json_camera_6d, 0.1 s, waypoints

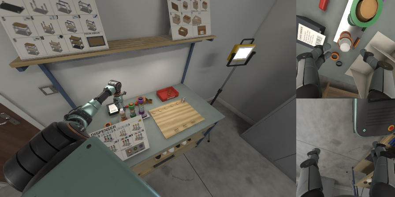R 241 924 563, 11 66 74, -79 -39 47, 126, tips 0 -75 146, 12 74 147, -12 74 147. L -236 77 860, 0 72 69, 77 44 -46, 73, tips 0 46 146, 12 -44 146, -12 -44 147. Base. Head 35 43. Camera 1699, 0 -73 -69
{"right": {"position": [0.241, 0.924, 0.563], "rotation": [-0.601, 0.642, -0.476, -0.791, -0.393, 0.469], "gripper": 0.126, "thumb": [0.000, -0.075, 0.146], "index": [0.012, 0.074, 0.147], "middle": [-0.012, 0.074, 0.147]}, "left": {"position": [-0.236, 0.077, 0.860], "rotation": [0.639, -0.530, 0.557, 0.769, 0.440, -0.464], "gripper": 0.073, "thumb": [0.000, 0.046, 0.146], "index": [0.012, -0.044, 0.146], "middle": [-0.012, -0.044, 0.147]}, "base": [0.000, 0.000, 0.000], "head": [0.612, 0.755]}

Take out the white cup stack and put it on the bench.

{"right": {"position": [0.240, 0.924, 0.563], "rotation": [-0.602, 0.639, -0.479, -0.790, -0.388, 0.475], "gripper": 0.126, "thumb": [0.000, -0.075, 0.146], "index": [0.012, 0.074, 0.147], "middle": [-0.012, 0.074, 0.147]}, "left": {"position": [-0.235, 0.087, 0.870], "rotation": [0.640, -0.531, 0.556, 0.769, 0.440, -0.464], "gripper": 0.055, "thumb": [0.000, 0.035, 0.146], "index": [0.012, -0.034, 0.146], "middle": [-0.012, -0.034, 0.147]}, "base": [0.000, 0.001, 0.000], "head": [0.610, 0.755]}
